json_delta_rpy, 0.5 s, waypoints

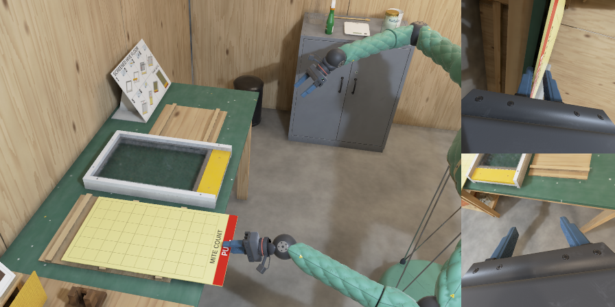R 782 -376 257, 65 29 -70, 41 -91 0, 80. L 963 406 24, 97 2 -23, 23 0 97, 21. Base. Camera 776 1387 1244, 14 -77 -62, -98 -19 2

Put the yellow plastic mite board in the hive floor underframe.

{"right": {"position": {"x": 0.5, "y": -0.4, "z": -0.6}}, "left": {"position": {"x": 24.7, "y": 0.2, "z": -5.0}, "rotation": {"roll": 0.1, "pitch": -13.4, "yaw": 0.0}}, "base": {"forward": -0.2, "left": -0.1, "turn_left": 0.0}}
